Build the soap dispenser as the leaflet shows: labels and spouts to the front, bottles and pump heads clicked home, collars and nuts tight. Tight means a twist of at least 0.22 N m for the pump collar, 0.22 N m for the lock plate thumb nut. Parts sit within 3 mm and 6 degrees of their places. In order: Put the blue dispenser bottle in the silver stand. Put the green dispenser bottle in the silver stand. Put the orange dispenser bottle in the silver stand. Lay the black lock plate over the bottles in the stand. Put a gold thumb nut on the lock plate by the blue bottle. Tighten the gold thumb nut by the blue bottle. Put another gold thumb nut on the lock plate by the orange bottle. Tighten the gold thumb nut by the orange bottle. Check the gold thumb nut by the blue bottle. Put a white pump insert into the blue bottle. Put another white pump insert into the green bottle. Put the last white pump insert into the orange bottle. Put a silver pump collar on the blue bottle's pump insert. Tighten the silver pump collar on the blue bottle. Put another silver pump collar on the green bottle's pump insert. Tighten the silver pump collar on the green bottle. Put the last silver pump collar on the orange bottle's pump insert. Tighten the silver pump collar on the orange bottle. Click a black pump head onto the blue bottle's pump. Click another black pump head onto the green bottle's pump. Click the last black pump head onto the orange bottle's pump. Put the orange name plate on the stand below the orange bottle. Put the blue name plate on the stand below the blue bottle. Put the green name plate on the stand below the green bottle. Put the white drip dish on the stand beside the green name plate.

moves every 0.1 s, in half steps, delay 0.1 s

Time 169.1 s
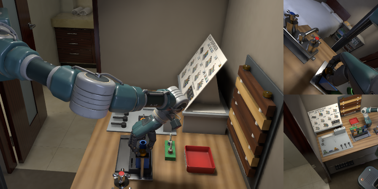C528 R505654431499600499400499496018t510530624i524563625m507564625r490540560l479540554e471576391

Rt510528490i498488496m499487495r500501497l500501498
R496498501500502500500t511529489i498487496l500501498
Ri497487496
R496498500500504500500t511526490i497488496m499489495r500501499l500501499
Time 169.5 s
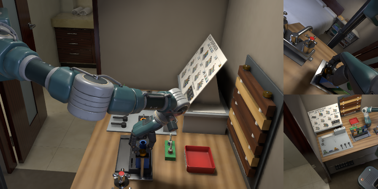C528 R505654432499600499400499502017t511531624i525563625m507562625r490541557l479541552e470576391

R496498500500524500500t511524491i497489496m499491496
R496498500500544500500t511522493i498490497m499492497r499501499
R495498498500554500500t511520493r499501499
R495498498500554500500t513519493i498491497m500493497
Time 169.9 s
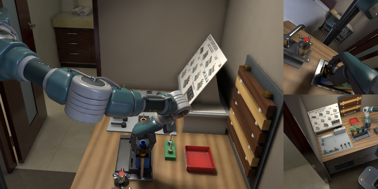C528 R505654432499600499403499523017t510531624i524563625m506562624r490542556l478542551e469577388

R495498498500536500500t514518494m500494498r500501499
Rt514516495i497492498m500497499
Ri497491497
hold
